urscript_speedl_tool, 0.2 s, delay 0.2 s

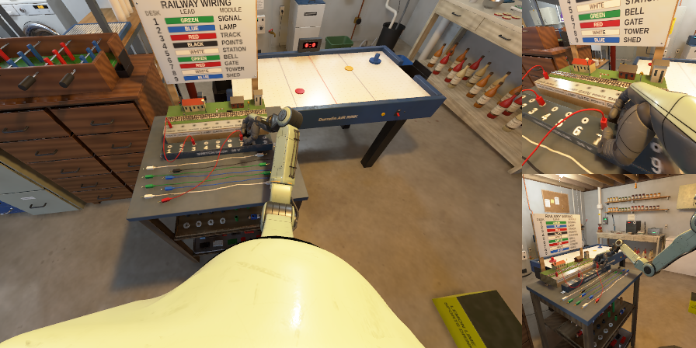R -78 615 638, -59 80 -13, -23 -2 97, 10, tips 22 35 129, 24 77 131, 8 52 88, -13 48 78. Base. Camera 668, 0 81 58, 100 0 0

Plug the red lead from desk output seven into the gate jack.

speedl(in_tool([0.120, -0.061, -0.132, -0.01, -0.16, -0.12]), a=5)
rq_move(232)
set_thumb([0.000, 0.000, 0.000])
set_index([0.000, 0.000, 0.000])
set_middle([0.000, 0.000, 0.000])
set_ring([0.000, 0.000, 0.000])
set_base([0.000, 0.000, 0.00])
